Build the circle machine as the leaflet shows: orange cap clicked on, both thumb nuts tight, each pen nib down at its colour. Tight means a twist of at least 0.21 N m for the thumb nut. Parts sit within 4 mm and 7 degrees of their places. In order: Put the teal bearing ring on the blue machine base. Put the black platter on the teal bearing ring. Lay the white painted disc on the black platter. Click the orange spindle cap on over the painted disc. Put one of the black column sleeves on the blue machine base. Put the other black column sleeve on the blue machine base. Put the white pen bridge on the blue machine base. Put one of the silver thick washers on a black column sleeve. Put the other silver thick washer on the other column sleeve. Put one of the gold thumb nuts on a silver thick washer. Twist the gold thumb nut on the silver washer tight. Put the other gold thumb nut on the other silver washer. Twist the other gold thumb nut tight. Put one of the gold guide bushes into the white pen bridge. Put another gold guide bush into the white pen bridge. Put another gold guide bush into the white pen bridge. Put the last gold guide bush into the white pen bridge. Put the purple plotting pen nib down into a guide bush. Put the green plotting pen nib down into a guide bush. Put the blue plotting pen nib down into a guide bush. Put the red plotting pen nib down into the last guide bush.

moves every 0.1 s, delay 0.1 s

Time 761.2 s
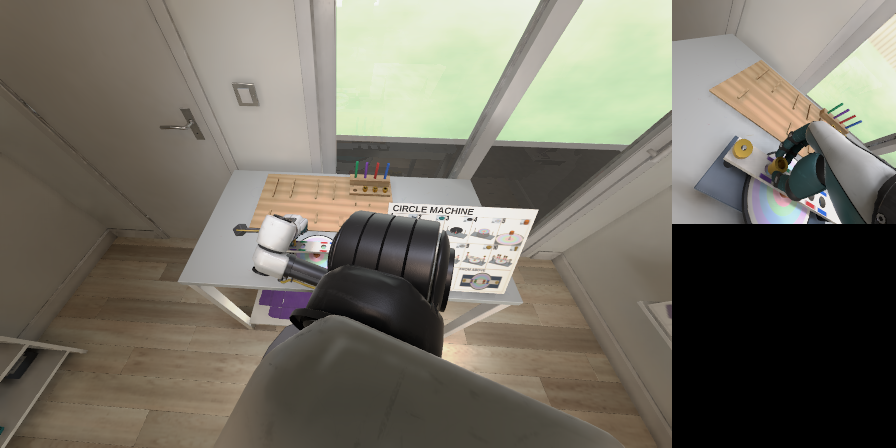C554 R465654348500600500506500600016t516532624i523563625m506562625r490543556l478542551e532631289 E433553

R498499500
R498500500t501514496
R497502500
R497503500
R498505500
R499505500
R500505499
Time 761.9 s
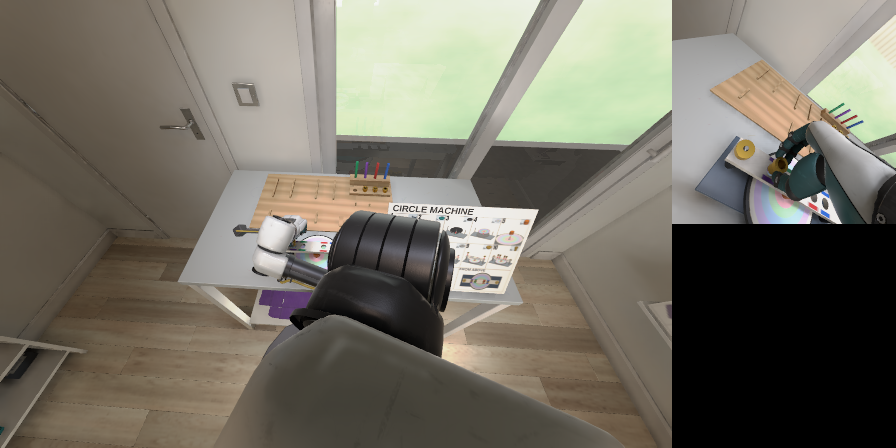C554 R464657348500600500506500600016t515531624i523563625m506562625r490543556l478542551e532631289 E433553

R500505499
R500507498
R499506499
R499505499
R500505499
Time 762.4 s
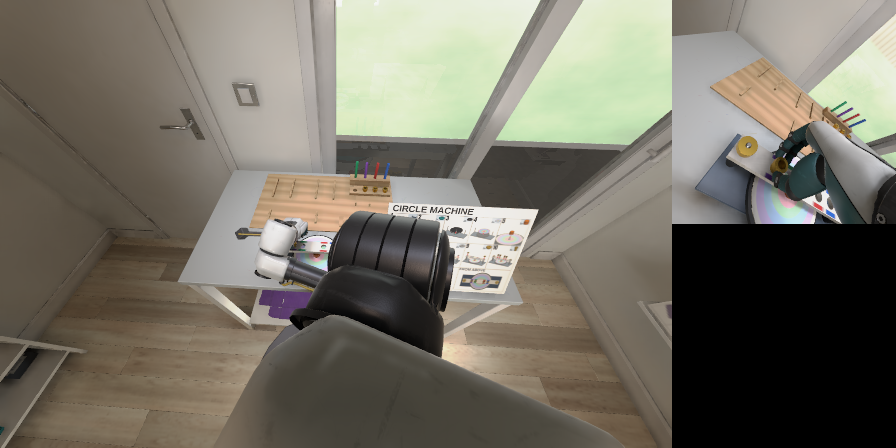C554 R464660348500600500506500600016t515531624i523563625m506562625r490543556l478542551e533631288 E433553

R500504499
R499502499
hold
R499501499
hold
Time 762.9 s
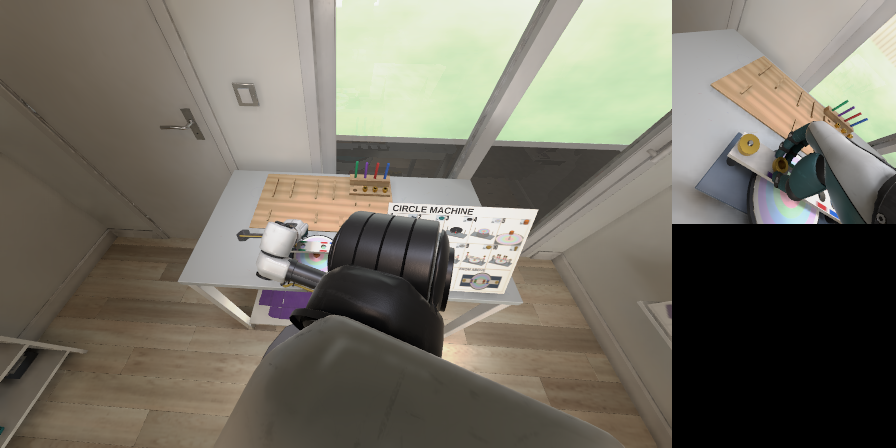C554 R464661348500600500506500600016t514532624i523563625m506562625r490543556l478542551e533631287 E433553

R499499499
hold
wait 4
R499498499t501512497i499493498m500496499
R500496500500501500500t501505499i500497500m500498500
R503488505500503500500t500499500i500501500m500501500
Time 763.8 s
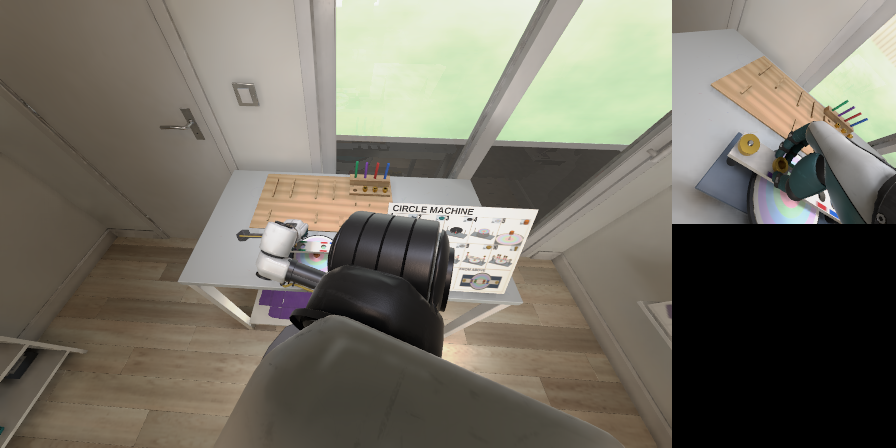C554 R465661348500600500507500600016t514531624i524563625m506562626r490543556l478542551e533631287 E433553

R507480513500505500500t500497500i500503500m500502500
R516478528500509500500t500496500i500505500m500505500
R524483542500513500500t500493499i500508500m500510500r500498504l501498502
R529490552500516500500i500507500l500499502
R530497554500518500500t501495500r500498507l500499504
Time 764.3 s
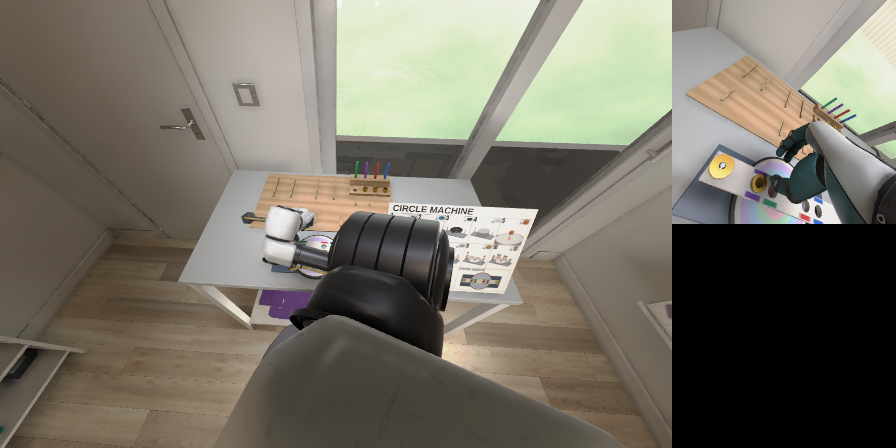C554 R472654360499600500520500598031t514524624i524570625m506570625r490542558l478541552e543618312 E433553

R529503552500518500500r500500504l500499503
R529507550500518499500r500500504l501498505
R530510550500518499500l501499504
R532512550501517500500r500500502l501499503
R534514548501515500500r500500502
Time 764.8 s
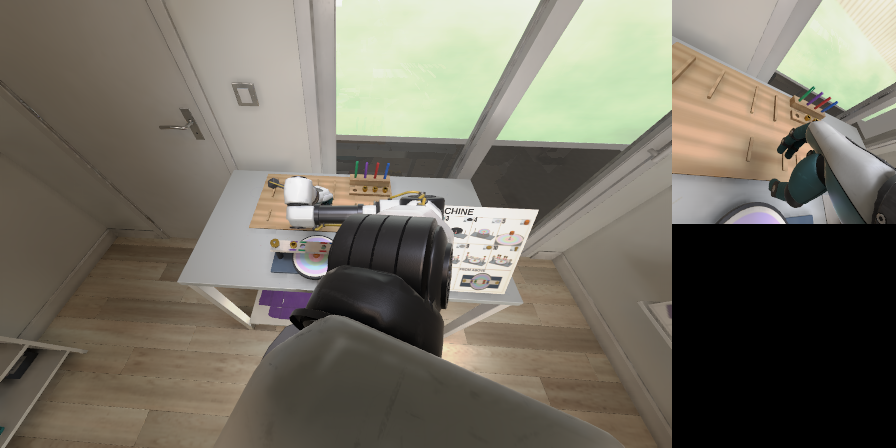C554 R488658387500600500550500586037t515520624i524573625m506573625r490541564l479539558e549597332 E433553

R536515546501513500500l500500501
R537514545500511500500r500499501
R539513544500509500500
R542511543501507500500
R543510541501506500500
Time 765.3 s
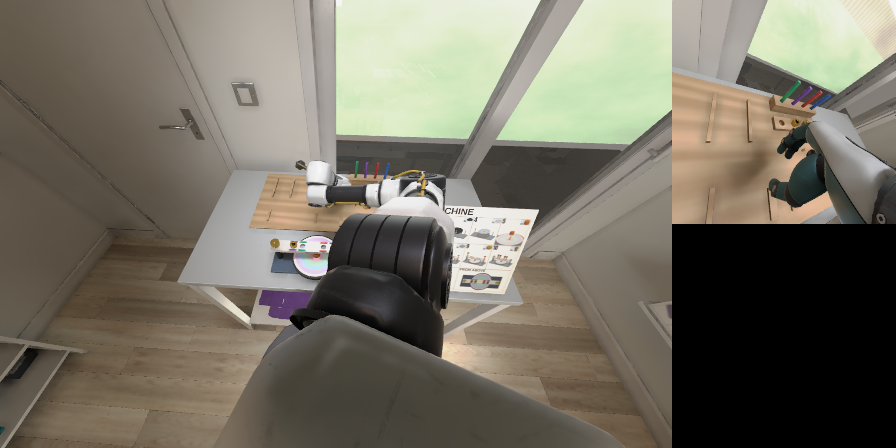C554 R506665409499600499565501576037t515520624i524573625m506573625r490540566l478539559e548592336 E433553

R545508540501504500500
R546506538500503499500
R546504536
R542503531501501499500
R531506521
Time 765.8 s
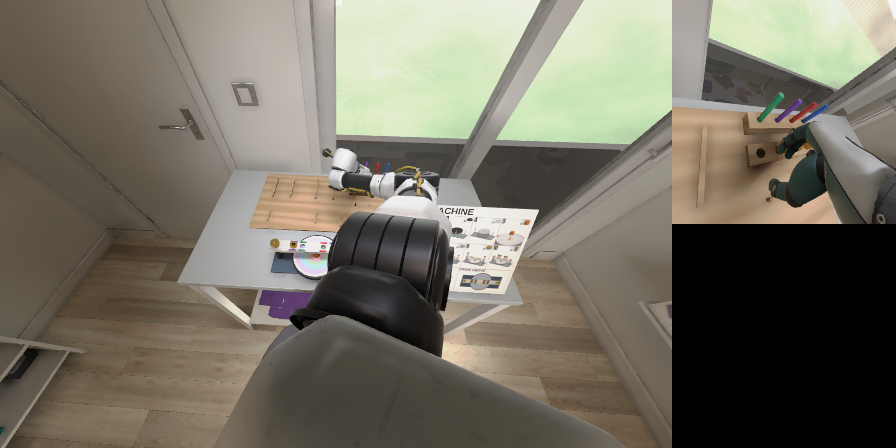C554 R526669427499600499569501573037t515520624i524573625m506573625r490540566l478539559e542593338 E433553

R518508511
R506507502500500500500
hold
hold
hold
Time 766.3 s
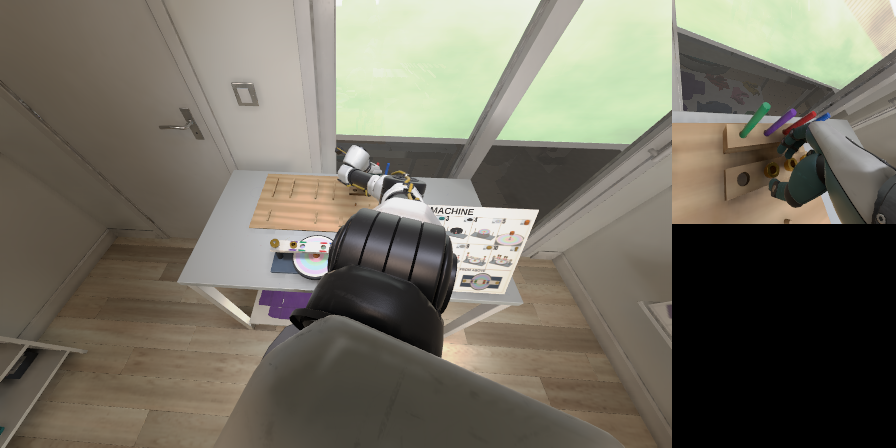C554 R533672432499600500569501572037t515520624i524573625m506573625r490540566l478539559e537596338 E433553

hold
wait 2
R499497497
hold
R500497497
hold
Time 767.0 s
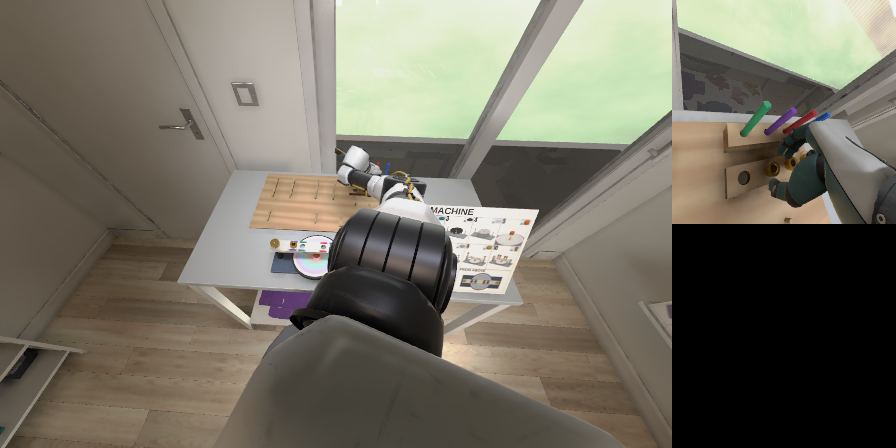C554 R533672431499600500569501572037t515520624i524573625m506573625r490540566l478539559e538596338 E433553

hold
hold
R500504498501500499500
R500512498
R500515497
R499511498
